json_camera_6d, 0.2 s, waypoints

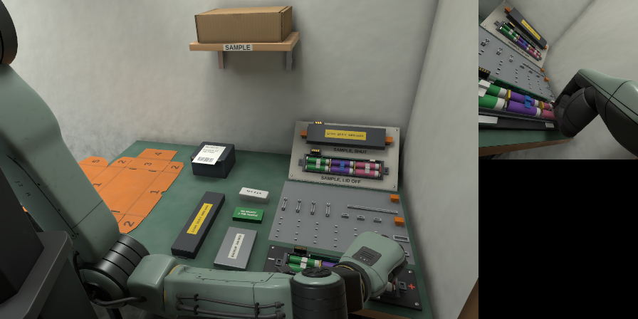R 273 228 618, 47 59 65, 57 -77 28, 0, tips 27 53 97, 22 62 150, 8 53 90, -14 48 80. Base. Camera 578, -6 -86 -51
{"arm": {"position": [0.273, 0.228, 0.618], "rotation": [-0.670, -0.240, 0.703, 0.573, -0.769, 0.284], "gripper": 0.000, "thumb": [0.027, 0.053, 0.097], "index": [0.022, 0.062, 0.150], "middle": [0.008, 0.053, 0.090], "ring": [-0.014, 0.048, 0.080]}, "base": [0.000, 0.000, 0.000]}

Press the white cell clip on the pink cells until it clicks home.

{"arm": {"position": [0.273, 0.243, 0.628], "rotation": [-0.674, -0.244, 0.697, 0.583, -0.755, 0.299], "gripper": 0.000, "thumb": [0.027, 0.053, 0.097], "index": [0.024, 0.051, 0.146], "middle": [0.008, 0.053, 0.090], "ring": [-0.014, 0.048, 0.080]}, "base": [0.000, 0.000, 0.000]}
